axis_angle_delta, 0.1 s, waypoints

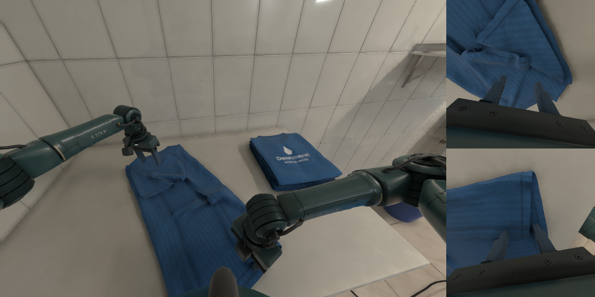R 294 -66 821, 6 5 -100, -79 -60 -8, 50. L 612 295 880, 13 -3 -99, 21 98 -1, 57. Base. Head 0 36. Camera 117 0 1301, 81 0 -59, 0 -100 0

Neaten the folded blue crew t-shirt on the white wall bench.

right position: 0.3 0.0 -0.2; rotation: -0.74 0.68 -0.01 0.5
left position: 0.0 0.0 0.1; rotation: -0.02 -0.56 0.83 0.6
base: -0.1 0.0 0.0
head: 0.1 0.0
